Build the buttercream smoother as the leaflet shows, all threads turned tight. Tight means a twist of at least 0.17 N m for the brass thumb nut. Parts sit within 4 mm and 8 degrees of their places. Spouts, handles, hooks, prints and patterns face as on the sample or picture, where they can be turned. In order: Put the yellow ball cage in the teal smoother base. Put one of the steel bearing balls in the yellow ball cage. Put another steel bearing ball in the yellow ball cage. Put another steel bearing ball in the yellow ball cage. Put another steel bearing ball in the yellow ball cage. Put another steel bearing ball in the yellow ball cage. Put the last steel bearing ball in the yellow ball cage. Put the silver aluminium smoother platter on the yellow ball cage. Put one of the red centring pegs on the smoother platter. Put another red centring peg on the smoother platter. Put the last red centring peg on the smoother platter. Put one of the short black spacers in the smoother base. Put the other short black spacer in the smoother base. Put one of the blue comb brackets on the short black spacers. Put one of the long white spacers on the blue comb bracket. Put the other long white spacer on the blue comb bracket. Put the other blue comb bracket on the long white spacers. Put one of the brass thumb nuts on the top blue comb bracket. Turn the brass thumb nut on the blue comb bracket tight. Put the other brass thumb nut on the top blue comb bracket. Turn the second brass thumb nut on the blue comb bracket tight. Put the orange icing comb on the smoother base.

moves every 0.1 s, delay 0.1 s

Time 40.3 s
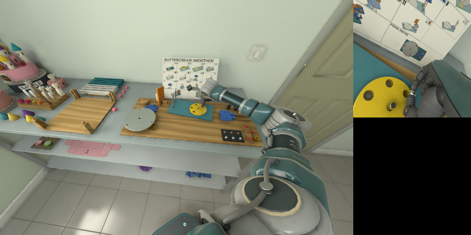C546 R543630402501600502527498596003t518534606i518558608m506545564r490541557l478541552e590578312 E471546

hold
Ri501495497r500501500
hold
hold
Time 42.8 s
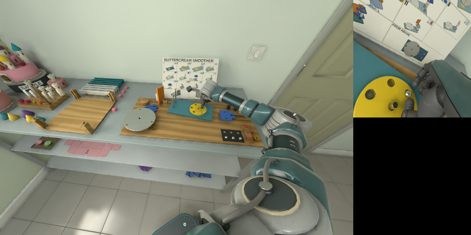C546 R544629400500600503525497597013t518527606i517567608m506543574r490539564l479538559e592577310 E471546

R520495447500487500500r500501501
R520500444500487500500r500501501
R519501444500487501500
R519501444499487501500
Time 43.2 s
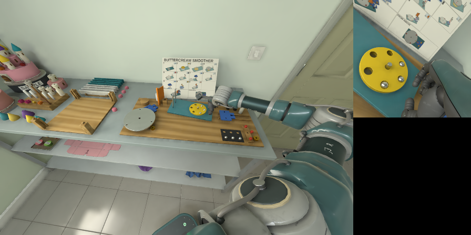C546 R552627379500600504507496600013t518527606i517567608m506544574r490540566l478539559e608554293 E471546

R520500445499486500500
R521501445500486500500e507449461
R521502445500487500500e504457461
R519506448500488501500e503469463
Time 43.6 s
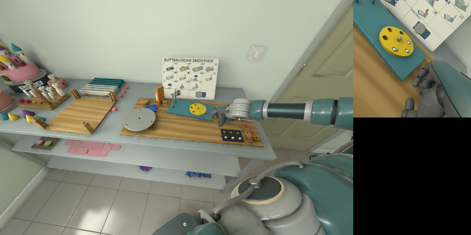C546 R559627360500600504490496599013t518527606i517567608m506544574r490540566l478539559e611537281 E471546

R516510455499489500500e502481471
R511514470499493500500
R506514485
R501510495499499500500
